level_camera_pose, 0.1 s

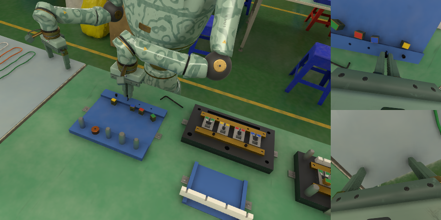R -411 631 851, 0 100 0, -80 0 60, 110. L -79 595 630, 0 100 0, -94 0 35, 8. Base. Camera 644, 8 73 68, 99 -11 0
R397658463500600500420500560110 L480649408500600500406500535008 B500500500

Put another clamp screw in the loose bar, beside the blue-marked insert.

L483640407500600500406500534000
